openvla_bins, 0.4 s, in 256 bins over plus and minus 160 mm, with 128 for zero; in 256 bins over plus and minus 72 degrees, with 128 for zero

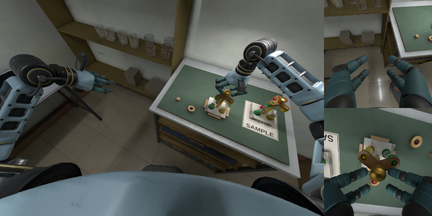R 322 -75 549, -2 54 84, -96 -24 13, 34, tips 19 -25 109, 19 25 109, -19 23 108, -19 -23 108. L -251 -110 486, 37 -6 93, 83 47 -30, 43, tips 19 29 131, 19 -30 131, -19 -29 131, -19 29 131. Base. Camera 553, 0 -54 -84

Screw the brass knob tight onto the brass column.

116 132 126 130 81 53 77 128 128 128 128 128 128 128 129 129 128 128 128 128 128 128 128 128 128 97 128 128 128 128 128 128 128 128 128 128 128 128 128 128 128
